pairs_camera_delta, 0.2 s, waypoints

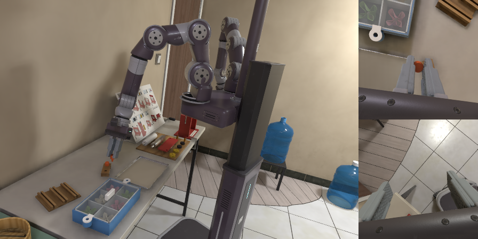R 315 -118 1549, 27 81 52, 51 34 -79, 94. L -269 141 918, -25 97 -5, -95 -23 23, 16. Base. Camera 575, 13 -94 -32

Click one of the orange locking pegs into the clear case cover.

R: position x=+0 y=+0 z=+0 rotation rx=+0.1 ry=+0.0 rz=+0.1 | L: position x=+38 y=+11 z=-25 rotation rx=+0.4 ry=-6.1 rz=-2.4 grip=-16 | base forward=+0 left=+0 turn_left=+0.0
